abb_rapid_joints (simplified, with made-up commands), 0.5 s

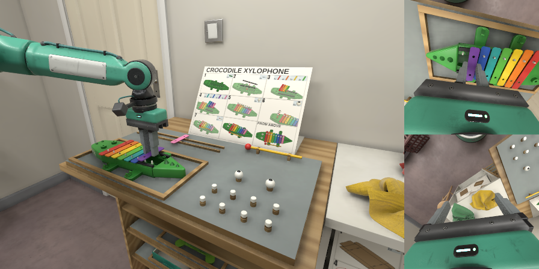R joints 101 37 -86 100 -79 99 -110, 577 -153 281, 0 0 -100, 10 100 0, 110. L joints 86 81 -99 120 83 -79 57, 450 422 73, 0 -1 -100, -29 96 -1, 21. Torso joints 643. Base. Camera 197 -109 336, 60 72 -36, 76 -65 -4
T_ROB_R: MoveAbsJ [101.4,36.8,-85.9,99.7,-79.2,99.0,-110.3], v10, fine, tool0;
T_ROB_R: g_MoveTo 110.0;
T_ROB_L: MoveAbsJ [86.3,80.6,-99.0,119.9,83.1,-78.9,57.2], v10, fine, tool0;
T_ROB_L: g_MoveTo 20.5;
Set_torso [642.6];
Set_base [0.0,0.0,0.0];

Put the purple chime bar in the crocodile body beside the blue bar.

T_ROB_L: MoveAbsJ [85.6,80.3,-99.3,119.8,82.5,-78.0,57.4], v20, fine, tool0;
T_ROB_L: g_MoveTo 0.0;
